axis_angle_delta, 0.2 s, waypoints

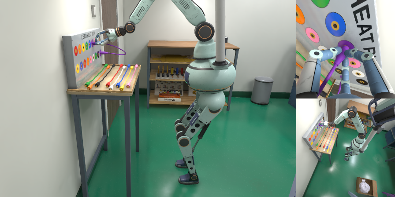R 692 -38 1048, 92 0 -39, 24 -79 56, 14, tips 0 -20 145, 4 3 143, -18 9 146. Base. Camera 273 1530 1245, 4 -93 -36, -100 -4 1

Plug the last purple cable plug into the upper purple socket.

position: -0.3 0.0 0.8; rotation: -0.03 -0.99 0.10 0.2; gripper: 2.2; thumb: 0.0 -0.5 0.0; index: 0.9 0.5 0.0; middle: -0.4 0.2 0.0
